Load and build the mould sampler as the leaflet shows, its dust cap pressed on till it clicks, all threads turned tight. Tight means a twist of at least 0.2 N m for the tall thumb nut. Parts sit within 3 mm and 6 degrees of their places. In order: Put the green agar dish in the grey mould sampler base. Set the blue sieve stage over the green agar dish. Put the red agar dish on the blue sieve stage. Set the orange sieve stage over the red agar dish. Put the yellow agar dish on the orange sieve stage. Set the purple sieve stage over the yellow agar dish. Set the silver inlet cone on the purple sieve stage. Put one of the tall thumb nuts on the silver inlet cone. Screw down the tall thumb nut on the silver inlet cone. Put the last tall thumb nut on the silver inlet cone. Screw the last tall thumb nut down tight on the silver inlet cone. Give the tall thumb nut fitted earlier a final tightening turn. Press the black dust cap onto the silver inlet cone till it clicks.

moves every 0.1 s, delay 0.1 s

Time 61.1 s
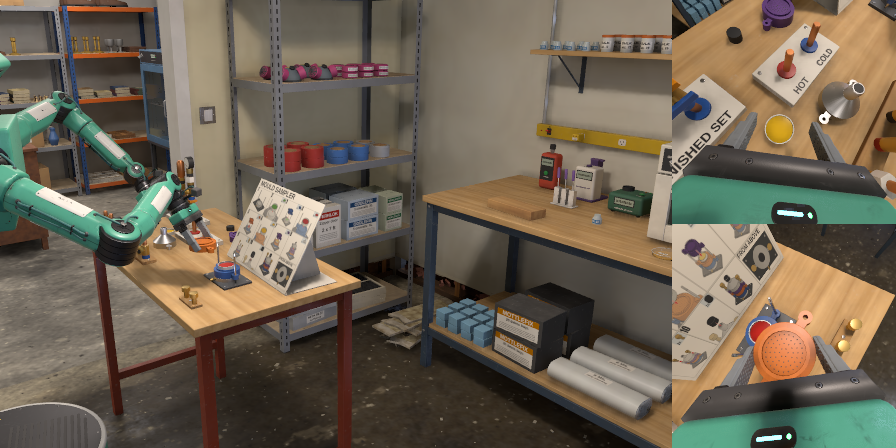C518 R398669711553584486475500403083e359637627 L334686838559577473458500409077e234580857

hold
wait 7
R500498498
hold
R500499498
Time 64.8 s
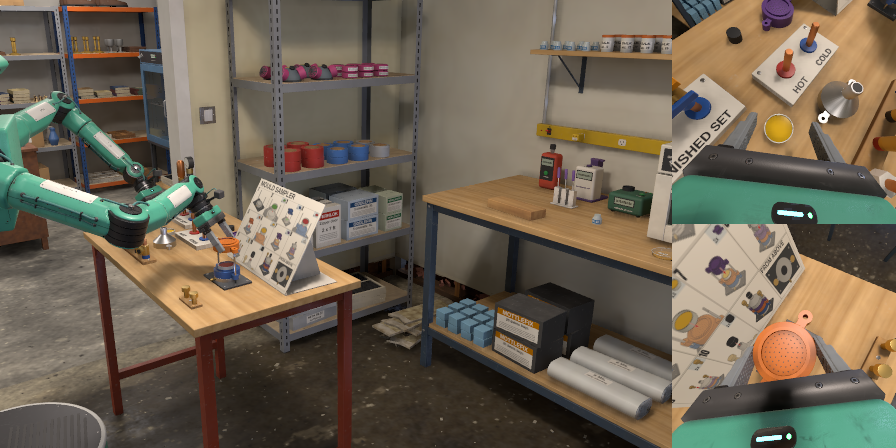C518 R414673720555583487474502403084e363629637 L333686838559576473458500409077e234580857

R499515499
hold
hold
R499511499
R499508499
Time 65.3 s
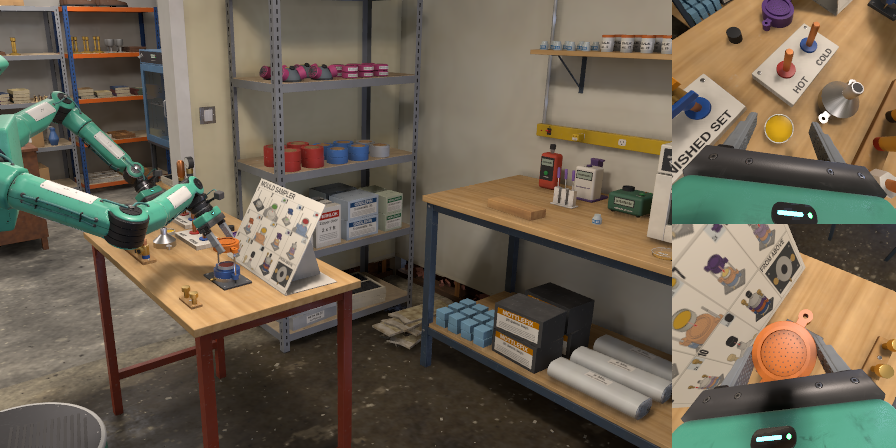C518 R414673720555582487475502403083e363630637 L333686838559576473458500409077e234580857

R499502499
R499496499
R499489499
R499483498
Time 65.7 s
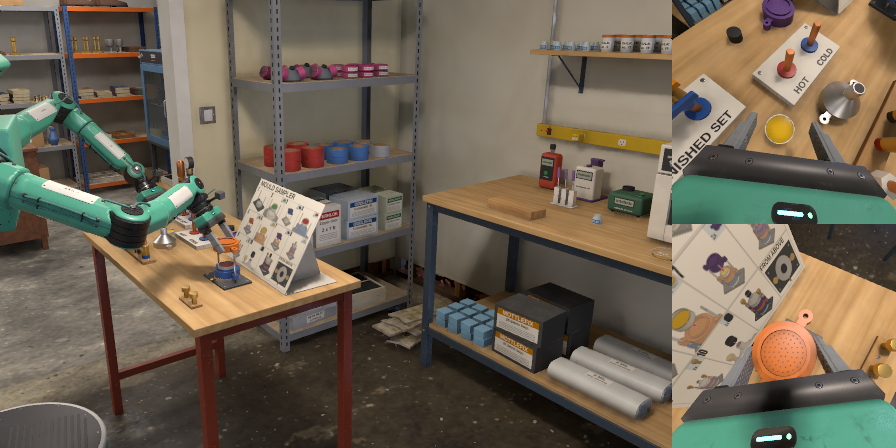C518 R414673720554583487475501403083e363629636 L334687839558577473458500409077e234580857

R498484498
R498490498
hold
hold
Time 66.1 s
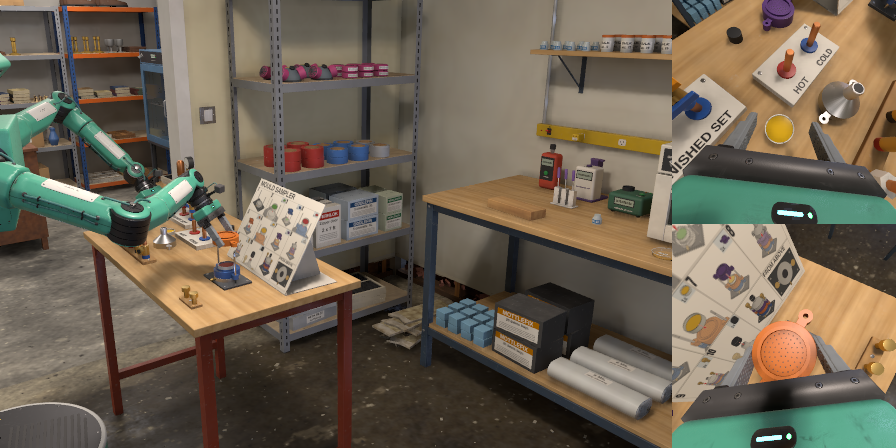C518 R414668720554584488475502403083e364627636 L334686838559576473459500409077e234580857

hold
hold
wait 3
R495494497
R490489494
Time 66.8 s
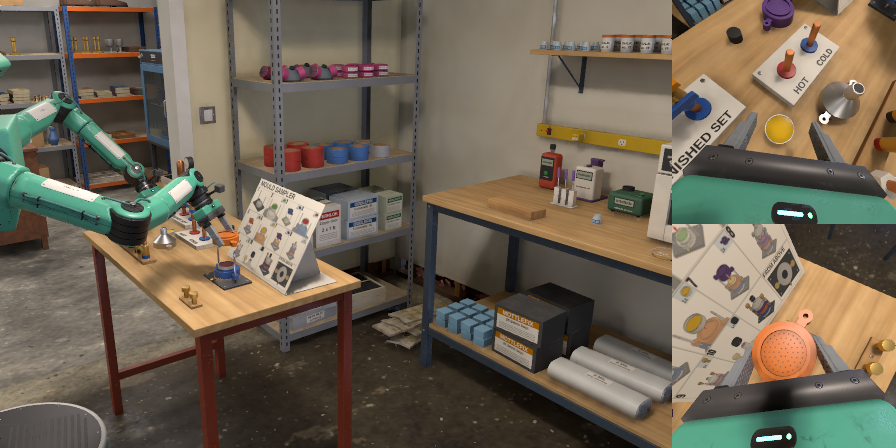C518 R414668720554584487475502403083e364627636 L334686838559577473458500409077e234580857

R482486489500500500500
R476488484499500501500e501491486
R472500483e501489484
R472512483499500501500e499496485
